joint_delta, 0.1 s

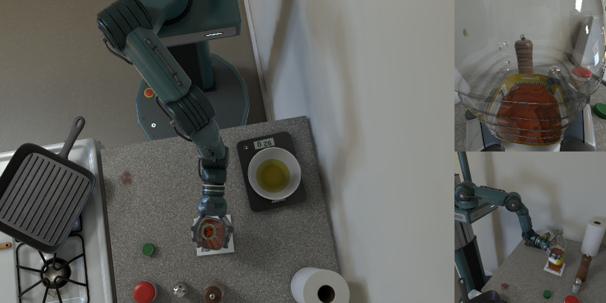R joints 38 -66 95 73 43 -71 82, 665 14 127, 96 -22 -17, -22 -97 0, 56, tips 0 -39 122, 10 30 123, -10 32 123. Torso joints 927. Camera 698 63 1376, -21 3 -98, 17 99 -1

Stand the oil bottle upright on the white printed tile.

R501499502501500499502495t500499500i500501500m500501500
